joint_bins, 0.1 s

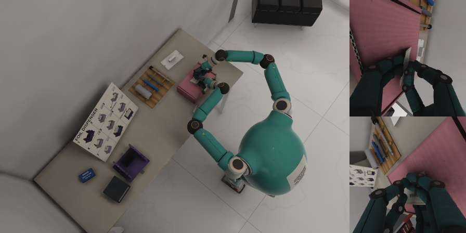R joints 100 66 -54 87 -81 59 -17, 669 -122 105, 36 58 -73, -40 -62 -68, 0, tips 0 -5 145, 12 5 145, -12 3 146. L joints 119 24 -73 89 -145 92 90, 630 -103 108, 81 1 -59, 59 1 81, 16, tips 0 17 146, 12 -16 146, -12 -16 146. Torso joints 340. Base. Camera 128 660 1981, 23 -24 -94, -76 -65 -2

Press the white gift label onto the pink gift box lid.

127 128 128 129 127 127 129 0 128 128 128 128 128 128 128 128 128 128 128 128 128 128 128 128 33 128 128 128 128 128 128 128 128 128 128 128 128 128
